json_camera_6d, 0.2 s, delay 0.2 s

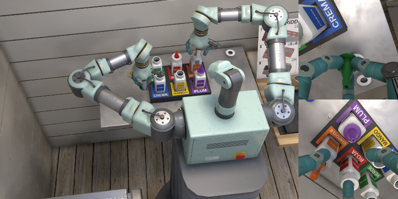R 222 -201 1699, 2 58 82, -92 33 -22, 58, tips 0 -37 147, 32 18 147, -32 18 147. L -27 -66 1711, 2 58 81, 16 80 -58, 15, tips 0 14 146, 14 -8 146, -14 -8 146. Base. Camera 1497, -2 -58 -81
{"right": {"position": [0.222, -0.201, 1.699], "rotation": [0.397, 0.746, -0.534, -0.918, 0.333, -0.216], "gripper": 0.058, "thumb": [0.000, -0.037, 0.147], "index": [0.032, 0.018, 0.147], "middle": [-0.032, 0.018, 0.147]}, "left": {"position": [-0.027, -0.066, 1.711], "rotation": [0.987, -0.141, 0.072, 0.157, 0.803, -0.576], "gripper": 0.015, "thumb": [0.000, 0.014, 0.146], "index": [0.014, -0.008, 0.146], "middle": [-0.014, -0.008, 0.146]}, "base": [0.000, 0.000, 0.000]}

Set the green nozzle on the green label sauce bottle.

{"right": {"position": [0.313, -0.189, 1.721], "rotation": [0.490, 0.703, -0.515, -0.871, 0.410, -0.269], "gripper": 0.058, "thumb": [0.000, -0.037, 0.147], "index": [0.031, 0.018, 0.147], "middle": [-0.032, 0.019, 0.147]}, "left": {"position": [-0.039, -0.149, 1.724], "rotation": [0.933, -0.304, 0.191, 0.358, 0.758, -0.546], "gripper": 0.000, "thumb": [0.000, -0.001, 0.138], "index": [-0.005, 0.002, 0.134], "middle": [0.005, 0.002, 0.134]}, "base": [0.000, 0.000, 0.000]}
